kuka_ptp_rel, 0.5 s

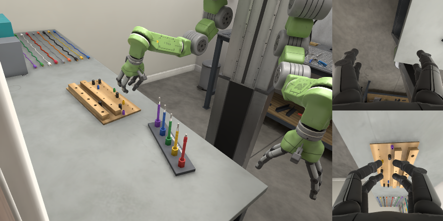R joints 10 -37 76 68 110 134 124, 402 -335 158, -5 -33 -94, 99 -15 0, 22, tips 18 -19 147, 18 19 146, -18 19 146, -18 -19 146. L joints 26 -15 70 57 122 145 -174, 452 376 178, 0 0 -100, 0 -100 0, 126, tips 18 74 147, 18 -74 147, -18 -74 147, -18 74 147. Torso joints 846. Base. Camera 1054 394 670, -67 -51 -54, -65 76 8

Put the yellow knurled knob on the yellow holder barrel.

R: PTP_REL {A1 12.59, A2 3.16, A3 -13.05, A4 2.87, A5 6.98, A6 -17.00, A7 3.82}
R: GRIP(21.5)
L: PTP_REL {A1 -0.03, A2 0.12, A3 -0.08, A4 -0.07, A5 0.01, A6 -0.03, A7 0.05}
